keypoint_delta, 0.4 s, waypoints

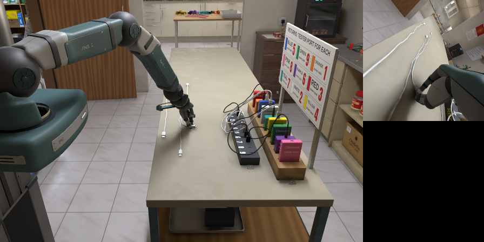R 34 624 1192, 27 96 -5, 26 -2 96, 1, tips 16 35 123, 16 59 125, 6 44 67. Base. Camera 639, -1 45 89, 100 1 0

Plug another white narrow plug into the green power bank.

R474519490571470524559471516t499503499i501496499m500500501 B500500500
